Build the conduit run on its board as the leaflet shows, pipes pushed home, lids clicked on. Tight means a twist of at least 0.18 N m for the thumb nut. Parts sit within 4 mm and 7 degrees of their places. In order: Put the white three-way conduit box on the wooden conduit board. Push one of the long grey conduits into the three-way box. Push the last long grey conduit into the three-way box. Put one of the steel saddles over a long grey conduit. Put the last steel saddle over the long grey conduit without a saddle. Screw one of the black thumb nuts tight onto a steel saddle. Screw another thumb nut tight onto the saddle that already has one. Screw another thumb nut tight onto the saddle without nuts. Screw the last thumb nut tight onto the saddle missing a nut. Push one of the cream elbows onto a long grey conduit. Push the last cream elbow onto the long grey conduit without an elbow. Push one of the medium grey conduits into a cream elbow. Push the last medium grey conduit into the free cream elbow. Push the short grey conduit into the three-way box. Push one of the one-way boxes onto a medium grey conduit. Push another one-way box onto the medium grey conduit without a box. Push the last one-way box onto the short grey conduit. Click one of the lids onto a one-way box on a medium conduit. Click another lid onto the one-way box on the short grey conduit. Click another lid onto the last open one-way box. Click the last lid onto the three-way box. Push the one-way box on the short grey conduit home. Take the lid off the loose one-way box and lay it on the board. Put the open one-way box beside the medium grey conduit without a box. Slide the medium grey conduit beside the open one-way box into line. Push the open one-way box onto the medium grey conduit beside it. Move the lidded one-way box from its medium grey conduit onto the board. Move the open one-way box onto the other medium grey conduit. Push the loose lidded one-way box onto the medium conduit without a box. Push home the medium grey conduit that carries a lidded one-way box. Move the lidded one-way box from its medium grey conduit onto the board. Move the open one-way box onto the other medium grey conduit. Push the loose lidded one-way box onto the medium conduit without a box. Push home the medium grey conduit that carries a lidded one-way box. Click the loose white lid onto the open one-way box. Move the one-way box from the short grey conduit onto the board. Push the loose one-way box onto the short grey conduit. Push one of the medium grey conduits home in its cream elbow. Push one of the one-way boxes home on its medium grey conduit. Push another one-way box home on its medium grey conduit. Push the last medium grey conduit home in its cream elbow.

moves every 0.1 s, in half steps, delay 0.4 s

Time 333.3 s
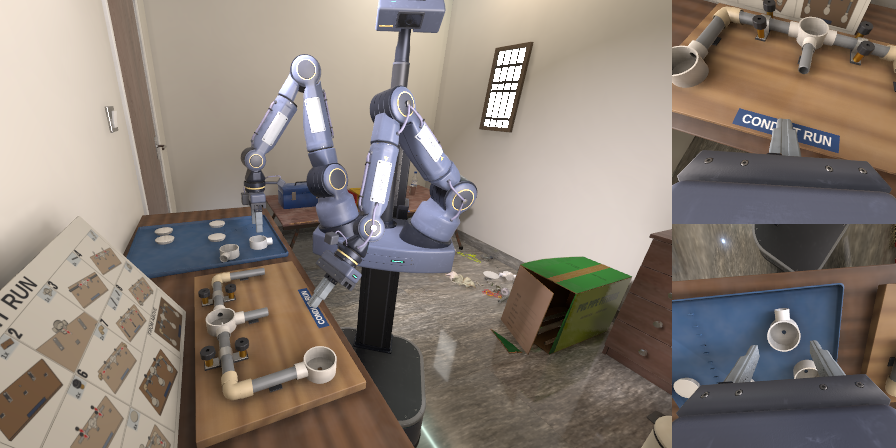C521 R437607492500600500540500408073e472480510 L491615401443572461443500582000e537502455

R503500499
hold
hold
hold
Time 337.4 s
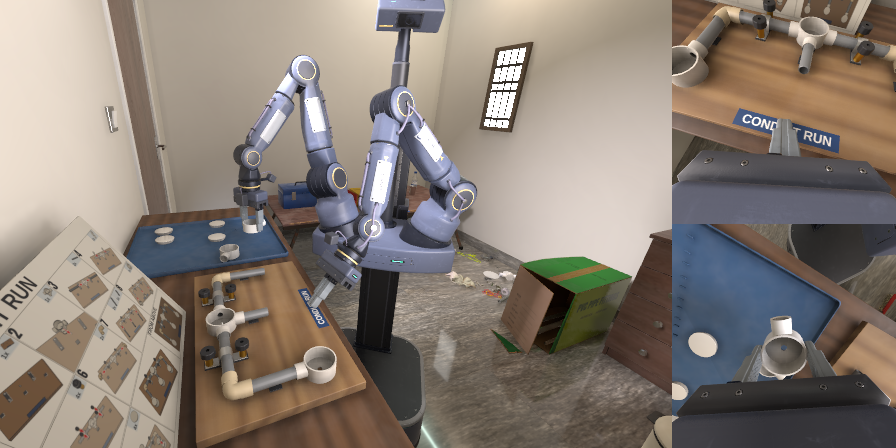C521 R436599477500600501593500462059e473480513 L491615401443572461443500582000e537502455

R527498462500430500500
R531496460500428500500
R534496462500428500500
R535498464500428500500
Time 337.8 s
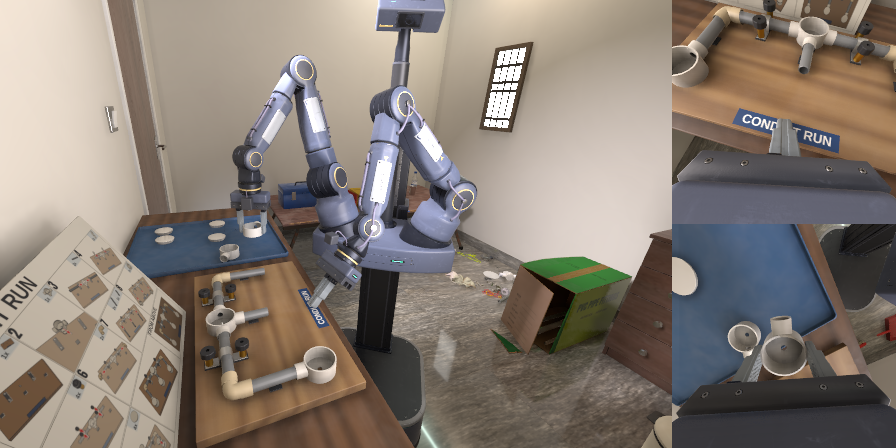C521 R440598468500600500599500515059e470481510 L491615401443572461443499582000e537502455

R535498464500430500500
R535498464500430500500
R537498465500430500500
R539496466498430499500
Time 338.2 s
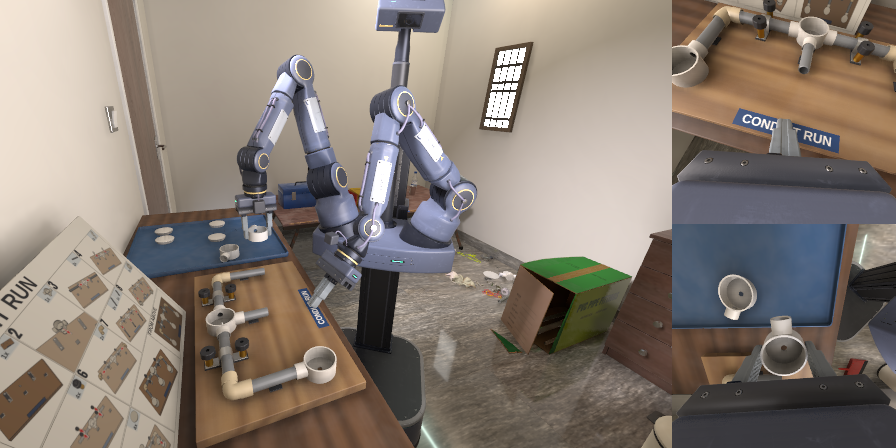C521 R447598460500600501577500564059e469481508 L491615401443572461443499582000e537502455

R540496467498430499500
R541498466500428500500
R539498466500430500500
R538498468500432500500
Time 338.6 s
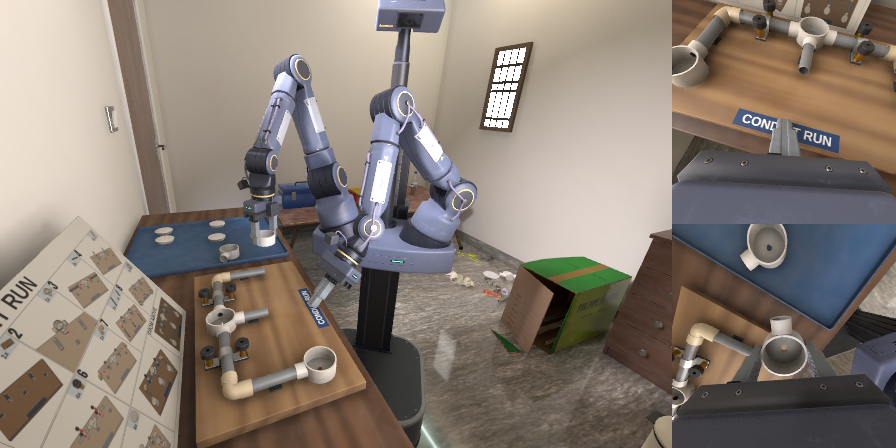C521 R454598454500600500540500592059e467481504 L491615401443572461443499582000e537502455

R535500473500438500500
R529506480500450500500
R519530485500468500500
R511552492500482500500
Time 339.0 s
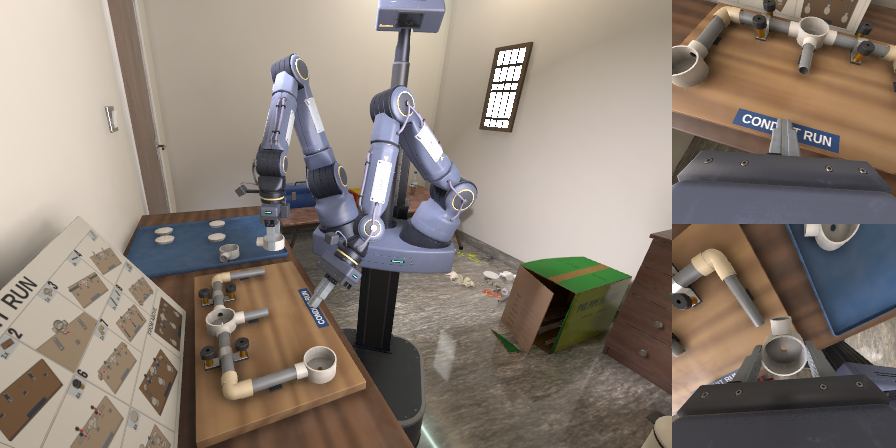C521 R463597445499600500481499598059e466482499 L491615401443572461443499582000e537502455

R505548498500492500500
R502534501
R502518501
R503508499
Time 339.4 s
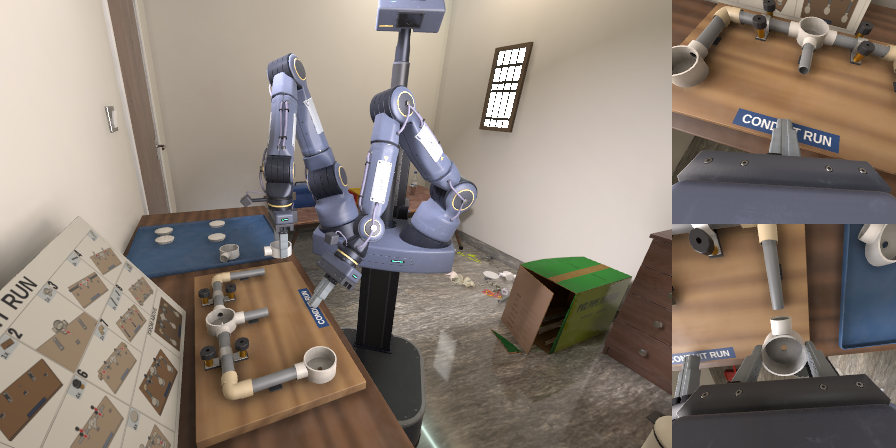C521 R466603443499600501461499592059e464483490 L491615401443572461443499582000e537502455

hold
R500500500
hold
hold
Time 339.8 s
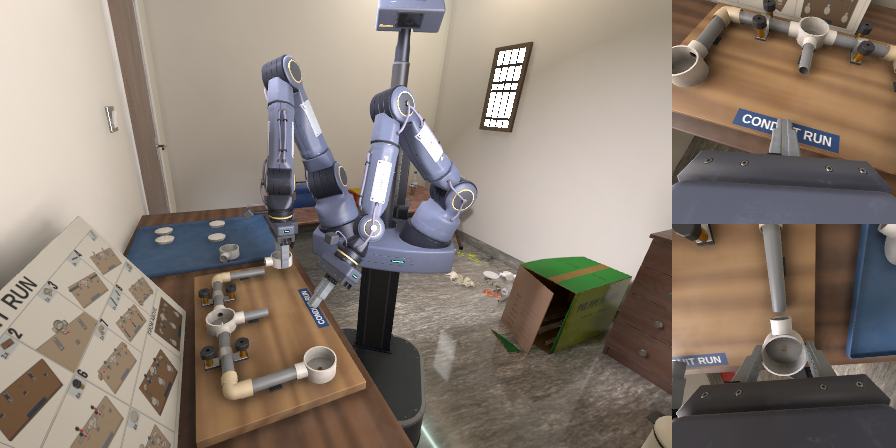C521 R466609443499600501460499592059e463484484 L491615401443572461443499582000e537502455

hold
R504518500
R505536498
R497532496
R489514494
R481504492
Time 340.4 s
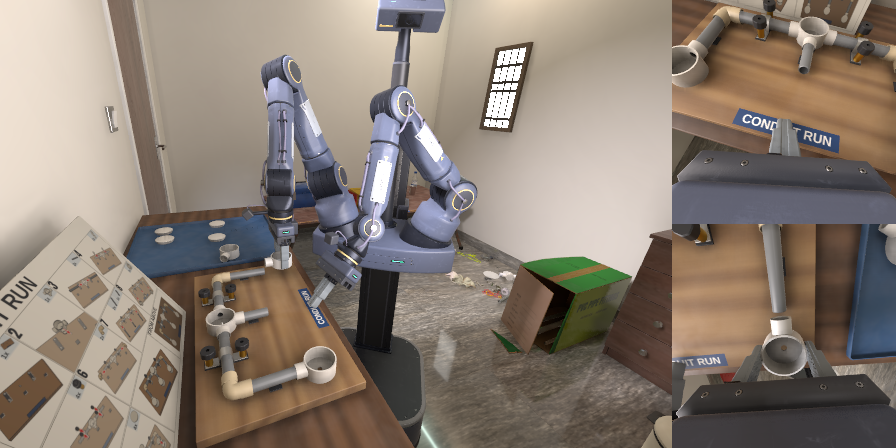C521 R466610443499600500460499591059e462485483 L491615401443572461443499582000e537502455

R480500491
R478498490500500500500
R473498487
R474498486
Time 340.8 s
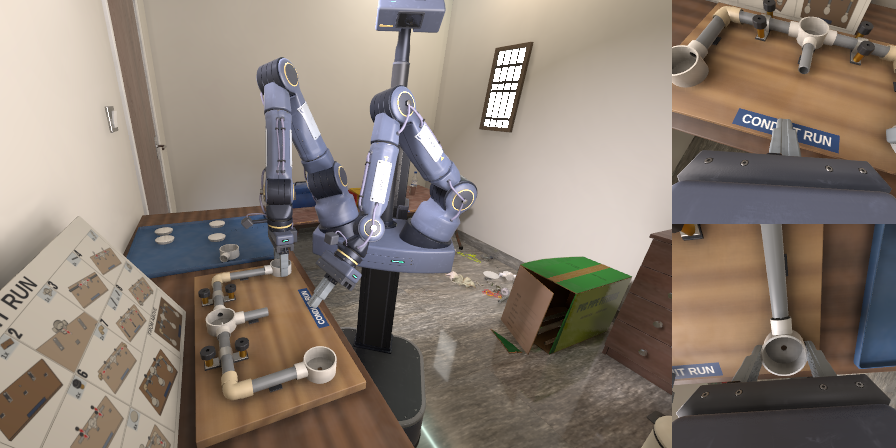C521 R464615442500600501460499592059e460487477 L491615401443572461443499582000e537502455

R475500484
R478500486
hold
hold
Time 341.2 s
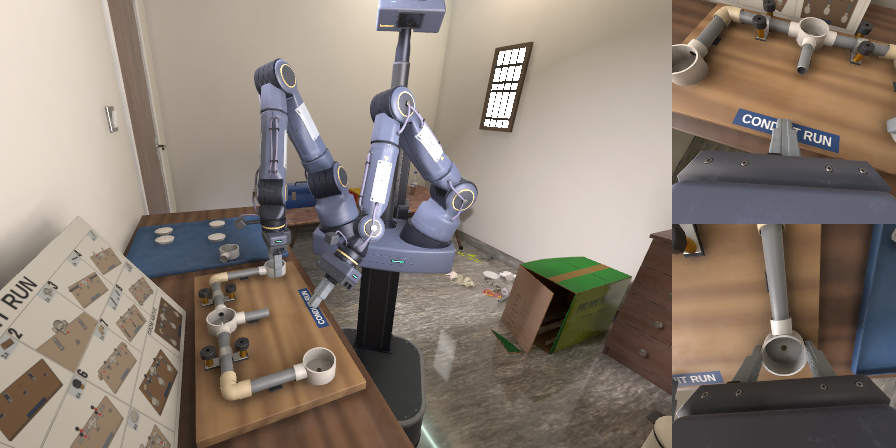C521 R460615441501600501460499592059e458488478 L491615401443572461443499582000e537502455

R486500488
hold
hold
R497500494
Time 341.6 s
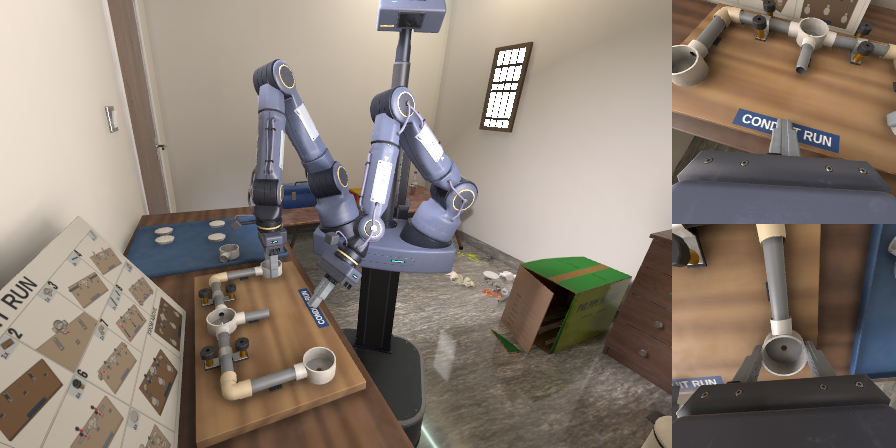C521 R459615440501600502459499591059e458488478 L491615401443572461443499582000e537502455

R508500498
R513500500497500501500
R514500503
R512498504
hold
R507500504
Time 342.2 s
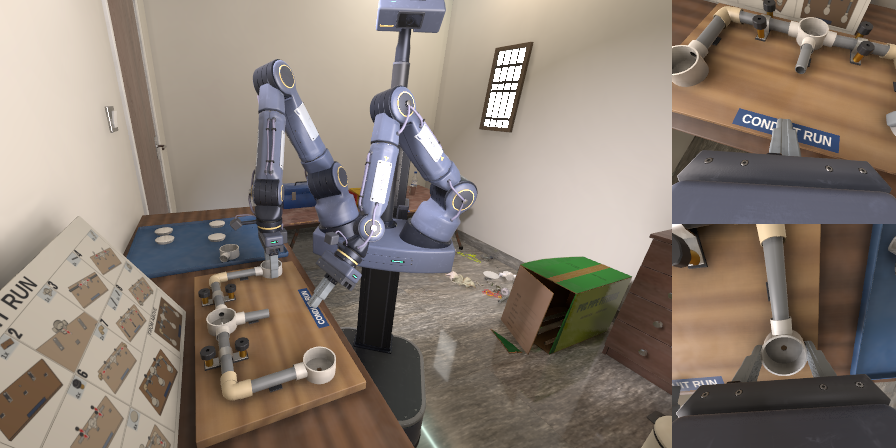C521 R460615440500600501460499592059e459488478 L491615401443572461443499582000e537502455

hold
hold
hold
hold
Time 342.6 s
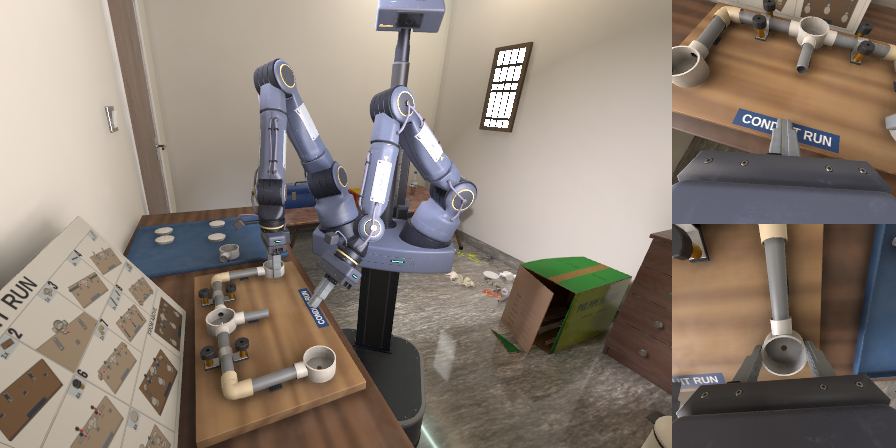C521 R461615440500600500460500591059e459488478 L491615401443572461443499582000e537502455

R504500502
R502500501500500500510
R503500499500500500508
hold
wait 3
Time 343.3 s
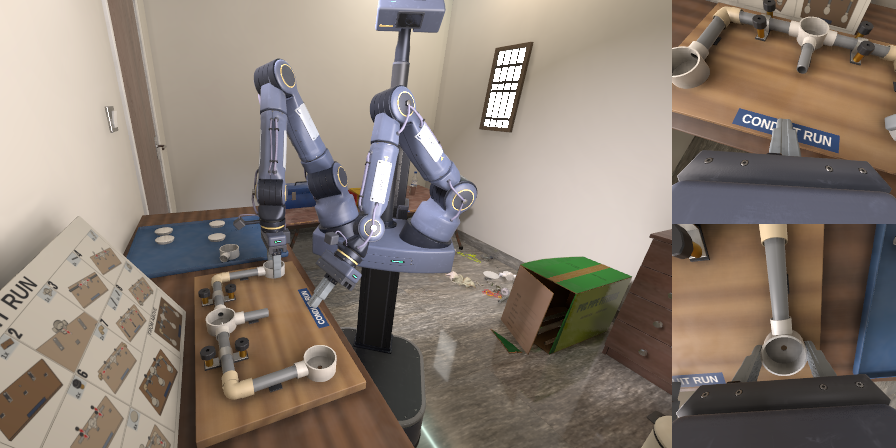C521 R461615440500600500459500591065e459488478 L491615401443572461443499582000e537502455

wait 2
R502468501
R499438502500502500506
R495430504500512500500
R492444507500524500500
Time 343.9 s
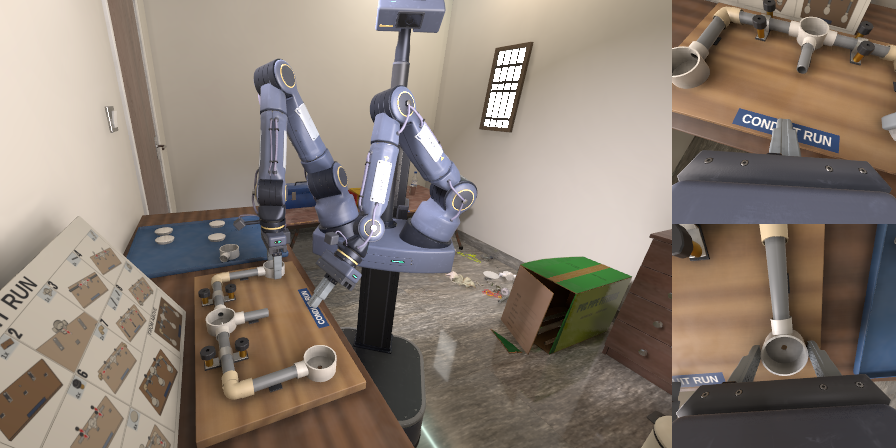C521 R461615440500600500459500591067e459488477 L491615401443572461443499582000e537502455

R486466508500540500500
R481486515500552500500
R477496517502562501500
R476498519502568501500
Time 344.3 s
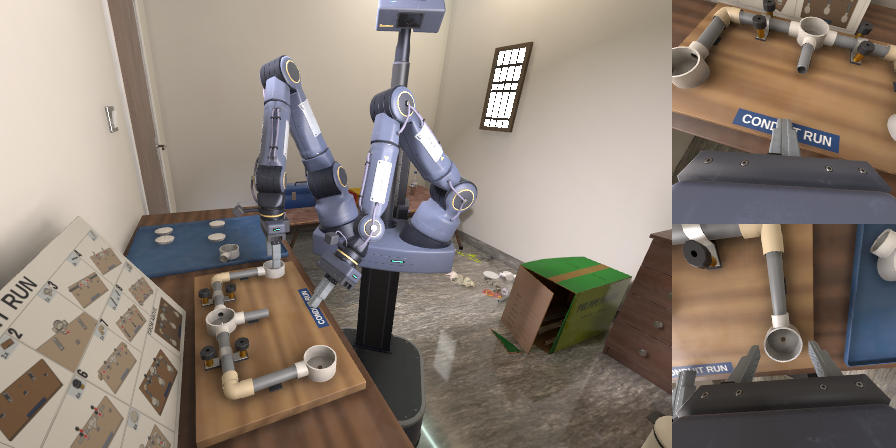C521 R460603441500600500465500594073e463483491 L491615401443572461443499582000e537502455

R473496520500570500500
R473496520500570500500
R473496520500572500500
R475498521500572500500
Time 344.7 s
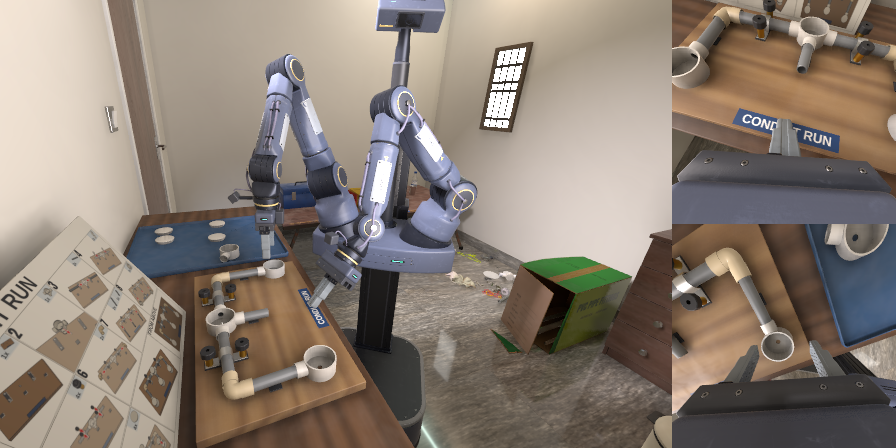C521 R455600445500600500513500599073e464482495 L491615401443572461443499582000e537502455

R475498521500570500500
R473496520502570501500
R471496520502572501500
R473496520500572500500
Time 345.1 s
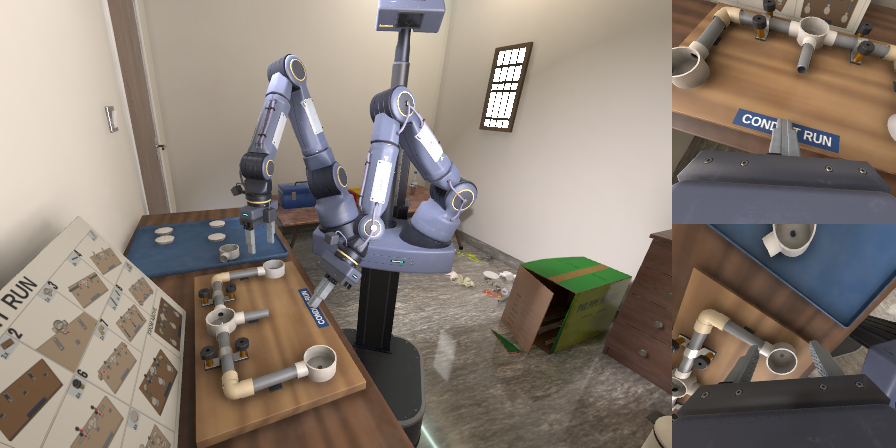C521 R449600449500600500557500582073e465482498 L491615401443572461443499582000e537502455

R473496520499570502500
R473498520501572503500
R473498520500572500500
R473496520500572500500
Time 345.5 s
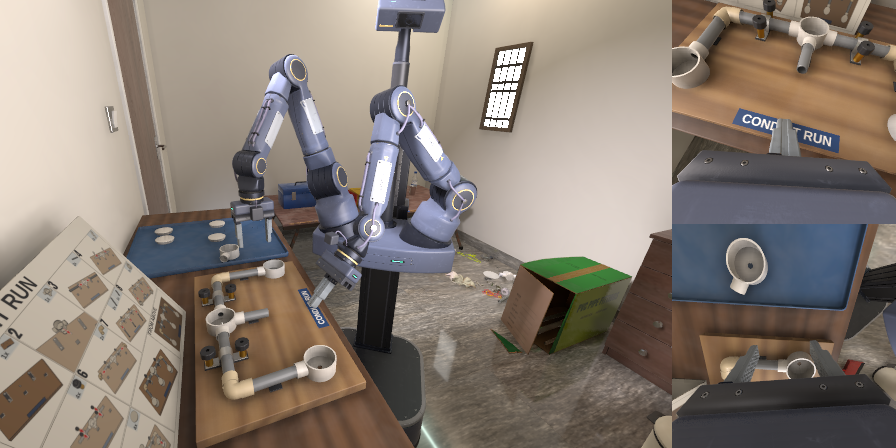C521 R443599453500600500591500542073e465482500 L491615401443572461443499582000e537502455

R473496520500570500500
R473496520500572500500
R473496520500572500500
R473496520502572501500
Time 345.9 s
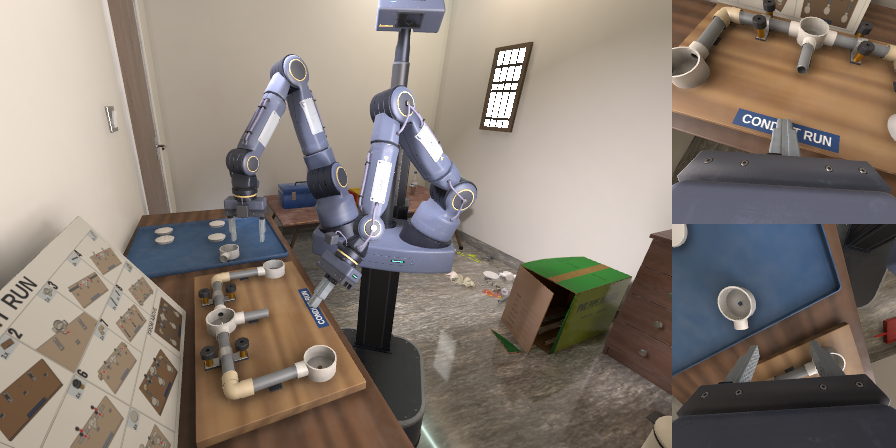C521 R437599458500600500599500490073e466482501 L491615401443572461443499582000e537502455

R473496520502570501500
R475498521500570500500
R475498521499570502500
R473496520499570502500
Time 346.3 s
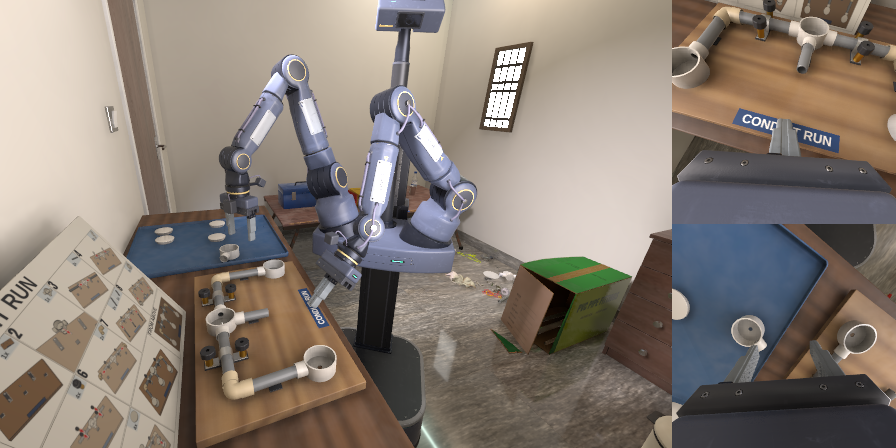C521 R430598463500600500575500434073e466482502 L491615401443572461443499582000e537502455

R473496520500572500500
R474496518500568500500
R478498515500558500500
R484506512500546500500
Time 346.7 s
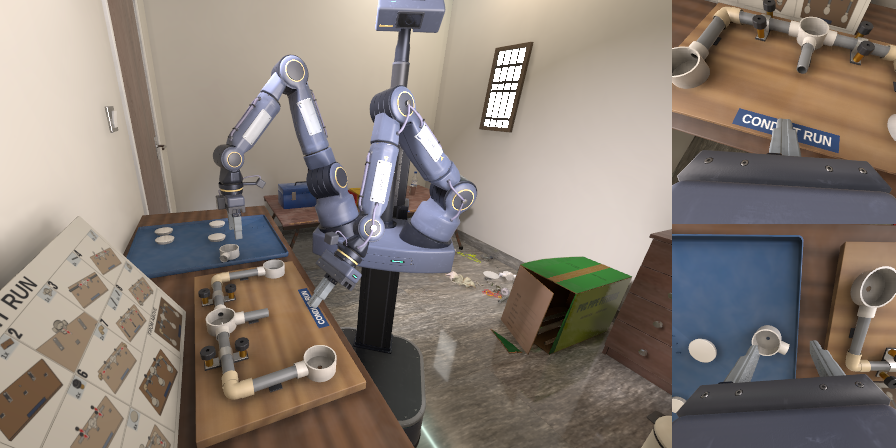C521 R424597467500600500531500405073e466482502 L491615401443572461443499582000e537502455

R491532509502532501500
R494554506502518501500
R498550504500508500500
R502532501
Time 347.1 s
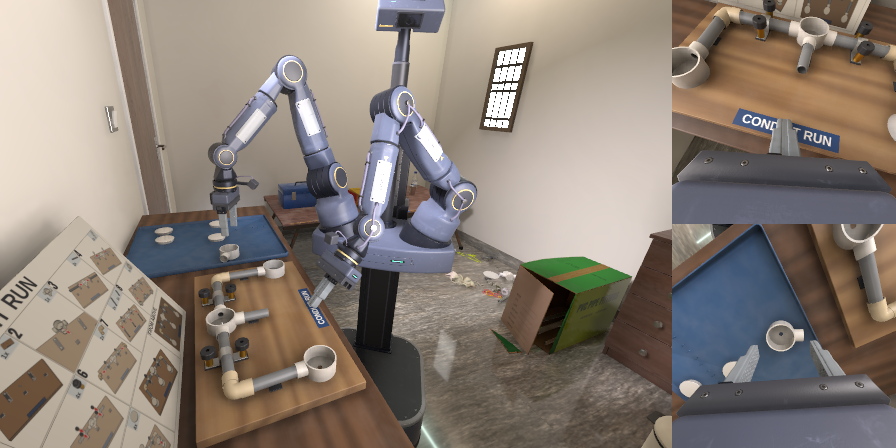C521 R419598471500600500487500401073e464482500 L491615401443572461443499582000e537502455

R503518499
R503508499
hold
R501500498
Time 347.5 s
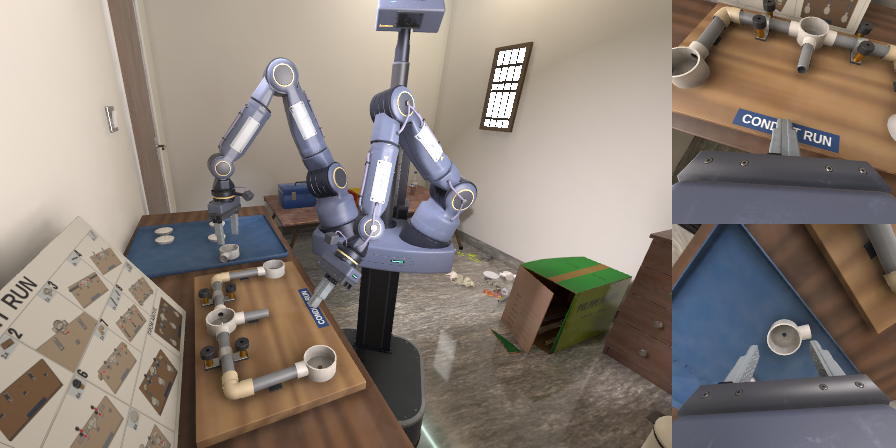C521 R418608472500600500478500402073e459485492 L491615401443572461443499582000e537502455

hold
hold
R502498501
hold
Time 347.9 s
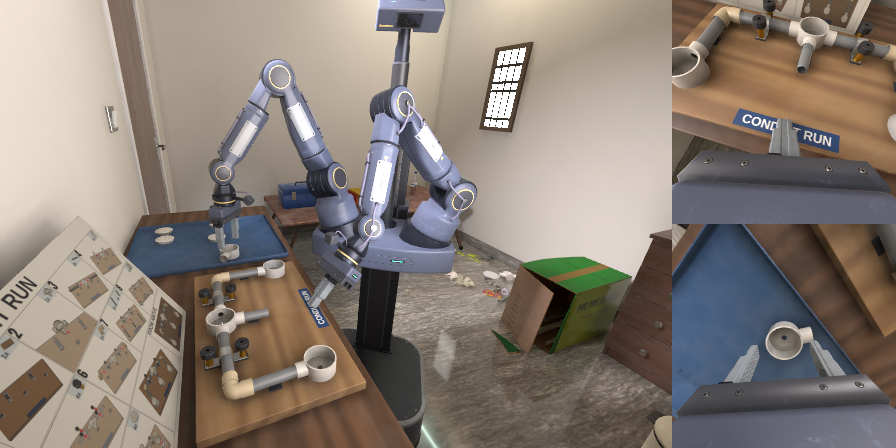C521 R418609472500600500479500402073e458486491 L491615401443572461443499582000e537502455

R502494501
R503470499500506500500
R503446499499516502500
R503452499500538500500
R502474501500560500500
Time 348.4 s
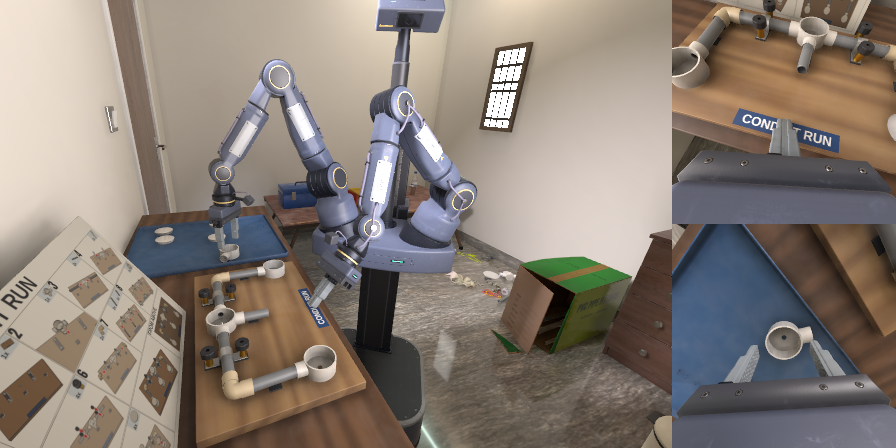C521 R418608472500600500478500402073e458485491 L491615401443572461443499582000e537502455

R501488498500568500500
R503492499500570500500
R503492499500570500500
R502490501500572500500
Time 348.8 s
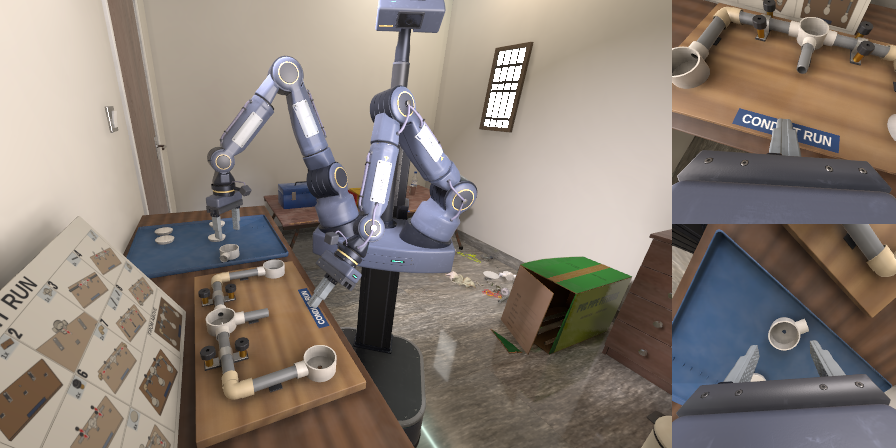C521 R418600472500600500453500412073e463483498 L491615401443572461443499582000e537502455

R502490501500570500500
R503498499500568500500
R501528498500550500500
R503554499502532501500
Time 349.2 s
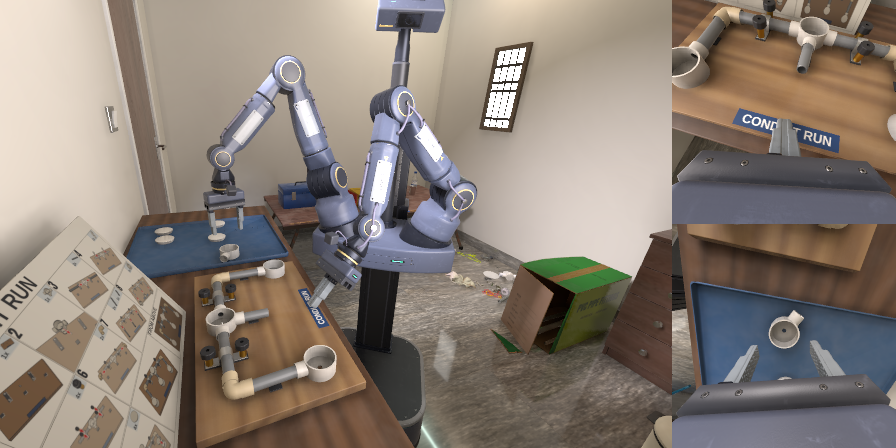C521 R418598472500600500411500454073e464482499 L491615401443572461443499582000e537502455

R502552501502516501500
R502534501
R502516501
R503506499
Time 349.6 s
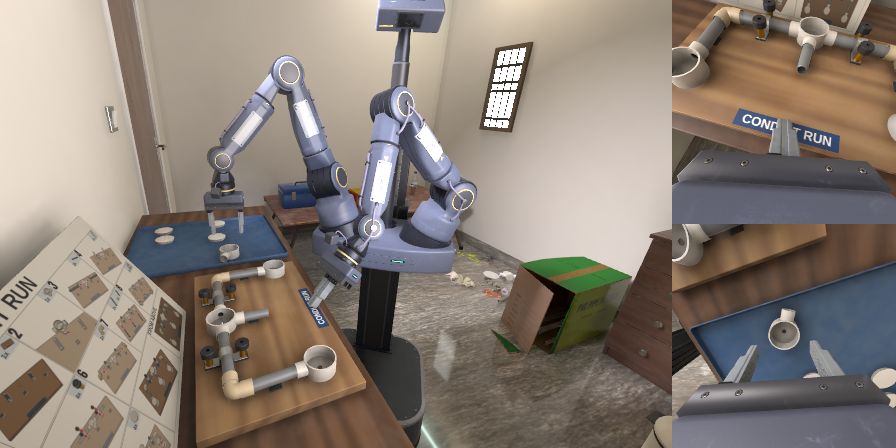C521 R418604472500600500401500484073e462484493 L491615401443572461443499582000e537502455

hold
R501500498
hold
hold
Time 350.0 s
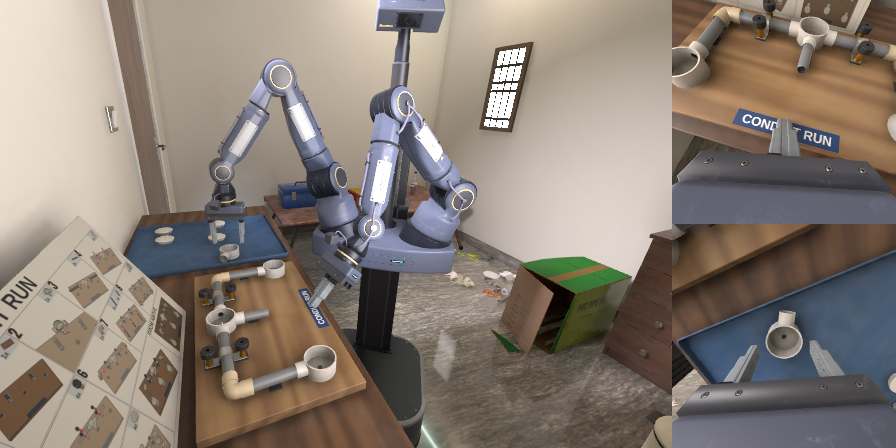C521 R418609472500600500401500486073e459485489 L491615401443572461443499582000e537502455

hold
R502518501
R503536499
R503540499
R503532499
R502522501
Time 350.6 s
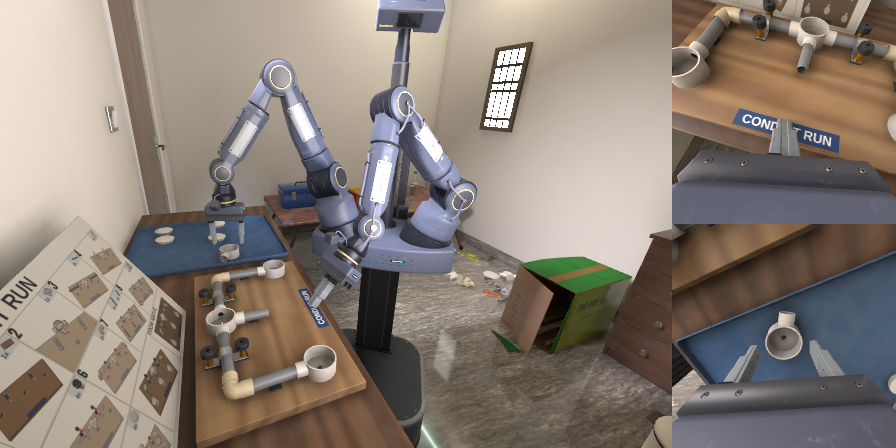C521 R418610472500600500401500486073e458486487 L491615401443572461443499582000e537502455

R502512501
hold
R503502499
R502500501500500500460
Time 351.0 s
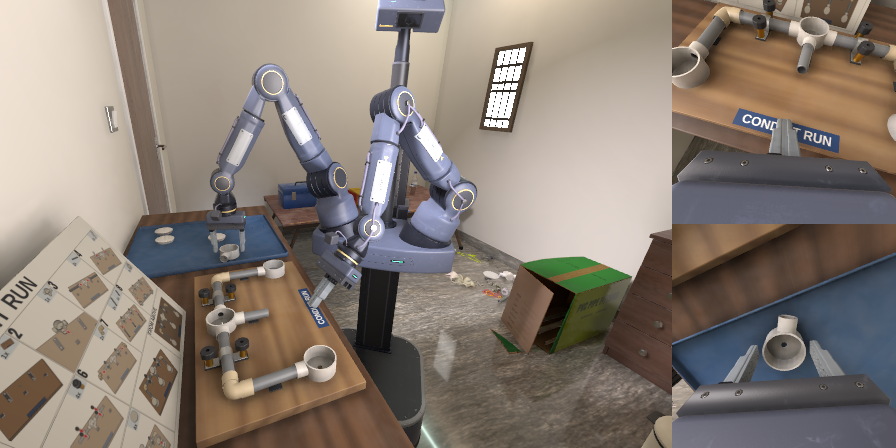C521 R418617472500600501401500486073e453490482 L491615401443572461443499582000e537502455

R502500501500500500460
R500498500500500500460
hold
hold
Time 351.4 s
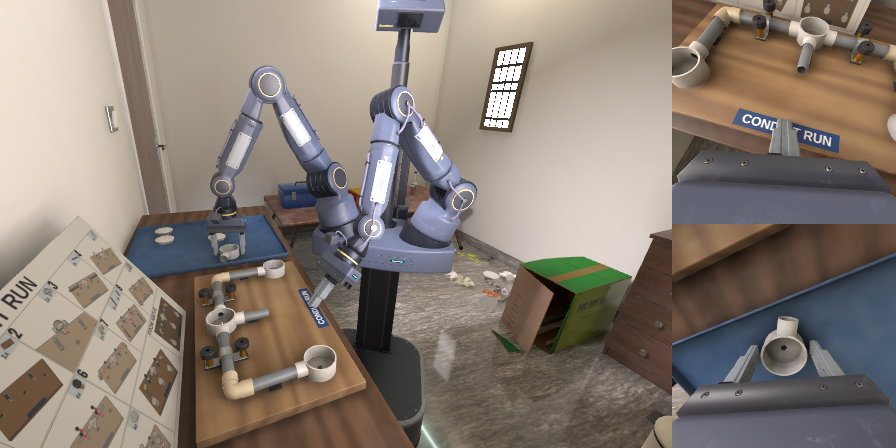C521 R418619472500600500401500486073e452490482 L491615401443572461443499582000e537502455

R503500499500500500460
R503500499500500500490
R503500499500500500490
R502500501500500500490
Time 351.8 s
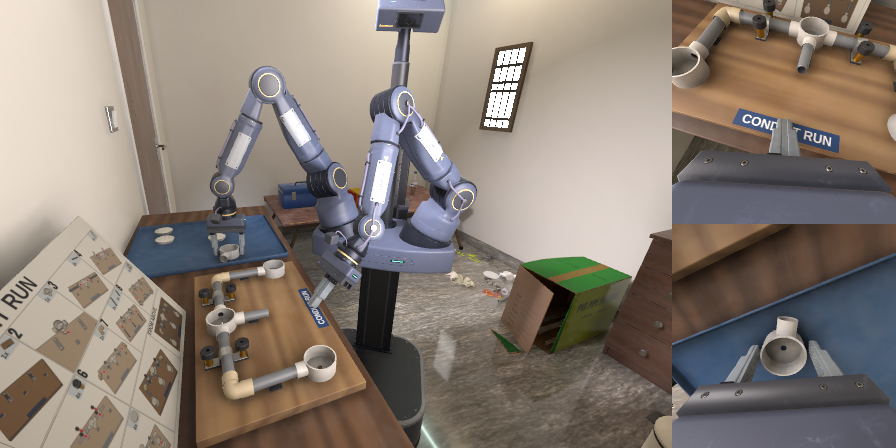C521 R418619472500600500401500486060e452490482 L491615401443572461443499582000e537502455

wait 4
R503470499
R503438499
R504414497499496502500
R505412496500490500500
